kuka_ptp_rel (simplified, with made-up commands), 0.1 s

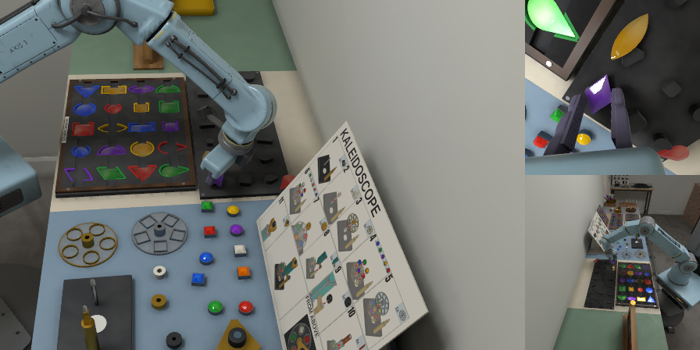R joints 43 49 -8 81 -7 79 -4, 450 -394 833, -7 29 -96, 97 24 0, 34. Torso joints 443. Base. Camera -188 -1061 1672, 56 48 -68, 71 -70 8

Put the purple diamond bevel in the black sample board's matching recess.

PTP_REL {A1 -0.17, A2 -0.04, A3 -0.17, A4 0.09, A5 0.05, A6 -0.19, A7 0.36}
